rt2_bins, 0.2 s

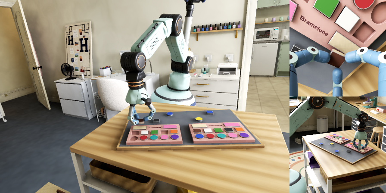R -54 -606 44, -1 1 -100, -90 -44 0, 29, tips 0 -23 132, 20 11 132, -19 11 132. Base. Camera 287 -1187 384, -44 84 -33, 89 44 -9

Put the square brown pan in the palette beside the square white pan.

0 131 97 124 128 128 117 230 128 128 128 128 127 128 128 128 128 128 128 128
